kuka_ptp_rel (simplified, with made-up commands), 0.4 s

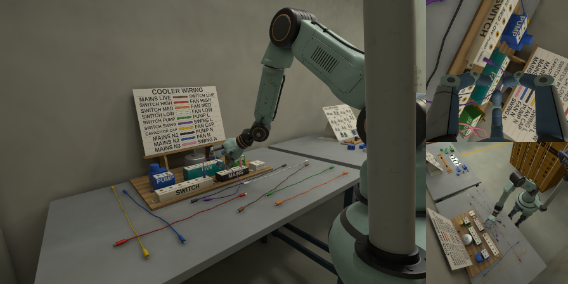R joints 4 36 119 139 41 -148, 590 67 938, 73 37 -57, 62 -1 79, 23, tips 0 -20 133, 16 10 132, -17 10 132. Torso joints 299. Base. Camera -175 567 1227, 82 -53 -22, -55 -83 -6

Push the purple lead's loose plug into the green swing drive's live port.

PTP_REL {A1 -1.18, A2 -3.33, A3 1.84, A4 -0.84, A5 -5.87, A6 18.09}
GRIP(22.6)
